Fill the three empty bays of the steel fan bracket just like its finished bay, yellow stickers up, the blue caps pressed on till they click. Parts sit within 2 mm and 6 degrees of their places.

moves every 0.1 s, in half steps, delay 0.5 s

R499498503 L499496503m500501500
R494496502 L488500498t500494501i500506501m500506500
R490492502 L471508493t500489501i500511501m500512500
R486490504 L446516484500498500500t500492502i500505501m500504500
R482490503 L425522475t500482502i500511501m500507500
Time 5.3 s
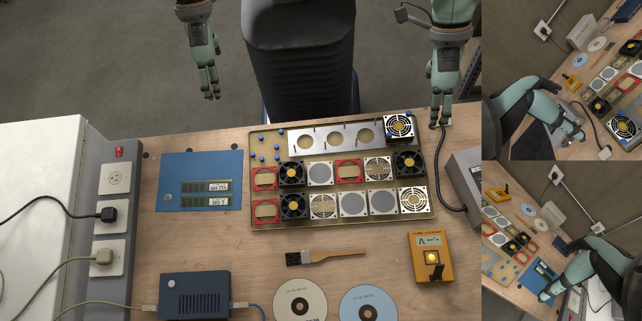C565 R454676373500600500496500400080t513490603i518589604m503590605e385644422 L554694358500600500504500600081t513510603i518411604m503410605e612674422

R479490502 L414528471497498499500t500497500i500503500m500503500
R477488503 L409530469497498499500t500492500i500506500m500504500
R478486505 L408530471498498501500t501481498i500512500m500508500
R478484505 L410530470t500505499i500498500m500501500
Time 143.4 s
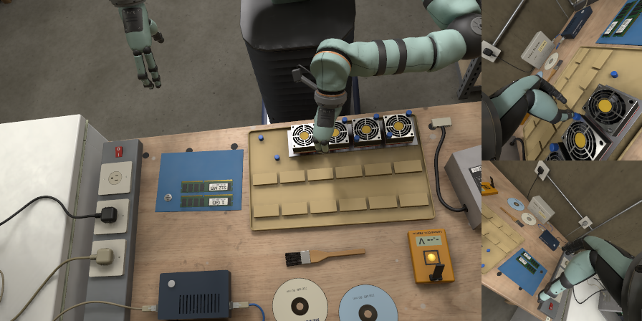C565 R429663374500600500496500400080t513490603i518589604m503590605e373645438 L500734358500600500521500598008t512476605i513446605m506463562e577704396

L478540505
L497524503
hold
hold
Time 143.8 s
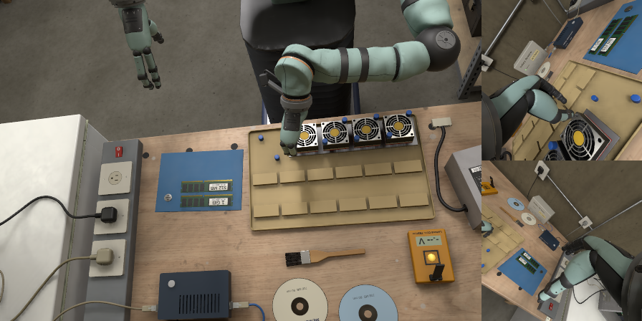C565 R429663374500600500496500400080t513490603i518589604m503590605e373645438 L481736358501600500521499598008t512476605i513446605m506463562e560704391

hold
L501508502
L501518502
L503522501
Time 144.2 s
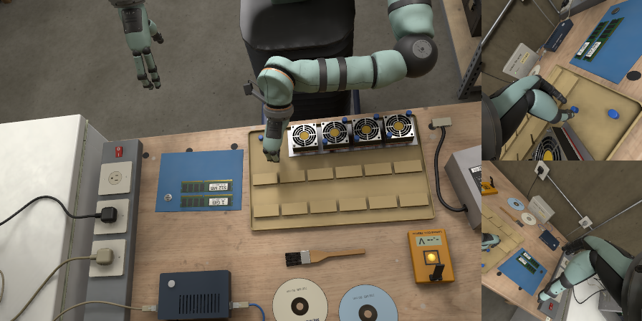C565 R429663374500600500496500400080t513490603i518589604m503590605e373645438 L474744358500600500521500598008t512476605i513446605m506463562e553708392

L503520503
L503510503
hold
L501498502
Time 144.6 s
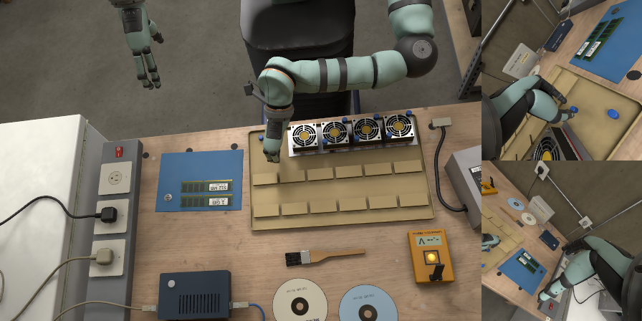C565 R429663374500600500496500400080t513490603i518589604m503590605e373645438 L473745358500600500521500598008t512476605i513446605m506463562e553709393

hold
Lt500495500i500503500
Lt500496499
Lt501492498i501507498m500500498
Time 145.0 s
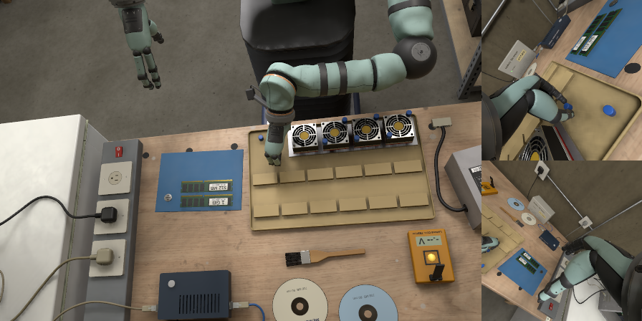C565 R429663374500600500496500400080t513490603i518589604m503590605e373645438 L474750358500600500522500598008t512476605i513446605m506463562e553712393

Lt500497500i500504500m499500500
Lt500496499i500504499
Lt501493498i501506498m500500498
hold
L503494501t501492498i501507498
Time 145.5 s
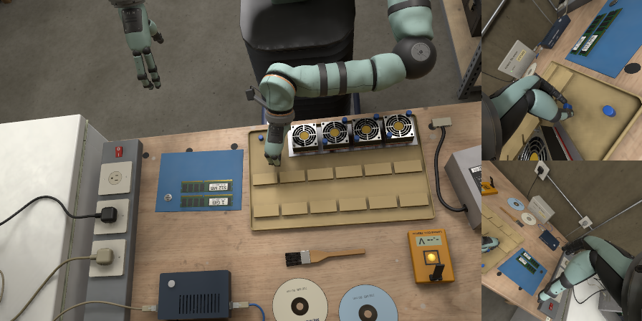C565 R429663374500600500496500400080t513490603i518589604m503590605e373645438 L473750358500600500522500598004t513473605i513448606m506463562e553712394

L501490502m500500497
L502474504
L504456505m500500497
L515434509
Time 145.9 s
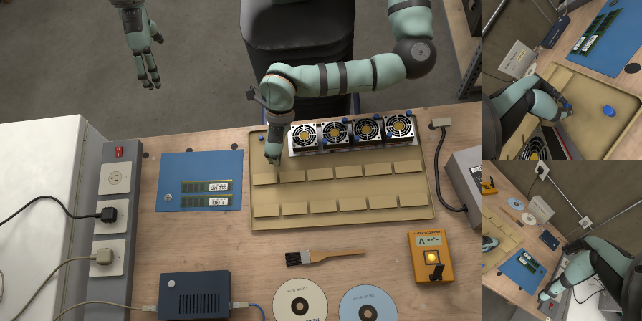C565 R429663374500600500496500400080t513490603i518589604m503590605e373645438 L473750358500600500522500598002t513471605i513450605m505463562e553712394

L529424518m500500497
L551438533500504500500
L571464546502508499500
L582486552501510497500
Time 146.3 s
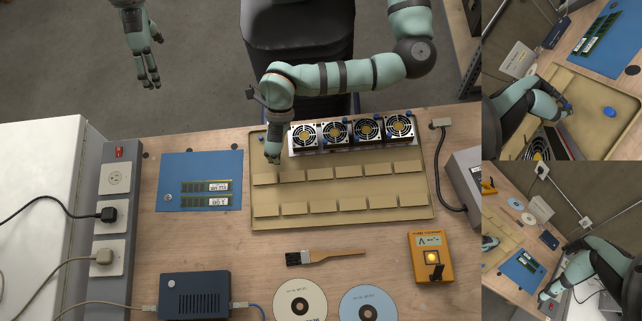C565 R429663374500600500496500400080t513490603i518589604m503590605e373645438 L473747358500600500521500598001t513470605i513450605m505463558e553711393

L580500551502510499500
L560512540502506499500
L537520526
L516514513
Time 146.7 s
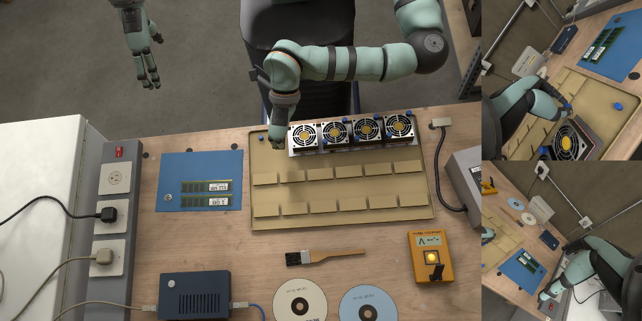C565 R429663374500600500496500400080t513490603i518589604m503590605e373645438 L480734362499600499523501597001t513470605i513450605m506463555e559704391

hold
L501498502
hold
hold
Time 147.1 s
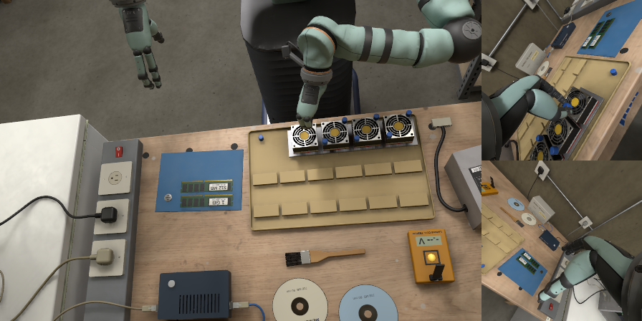C565 R429663374500600500496500400080t513490603i518589604m503590605e373645438 L495733372499600499529501596001t513470605i513450605m506463555e576704396

L503498503
L503500503
L501504502500502500500
L501508502
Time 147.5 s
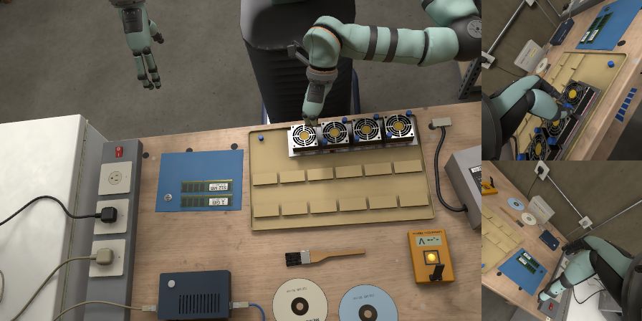C565 R429663374500600500496500400080t513490603i518589604m503590605e373645438 L497736374500600500529500596001t513470605i513450605m506463555e578705397

L501508502
L501506502
hold
hold
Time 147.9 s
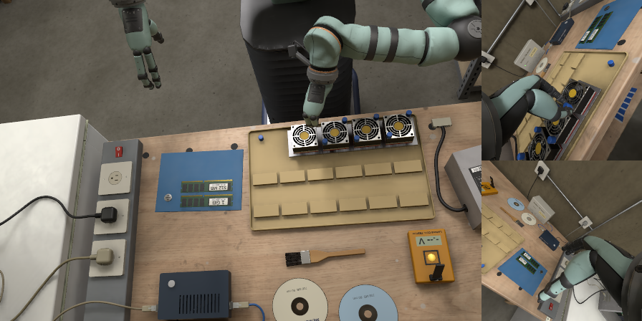C565 R429663374500600500496500400080t513490603i518589604m503590605e373645438 L498736374500600500529500596001t513470605i513450605m506463555e578706397

L501498502
hold
Lt500494498i501506498
Lt500498500i500502500
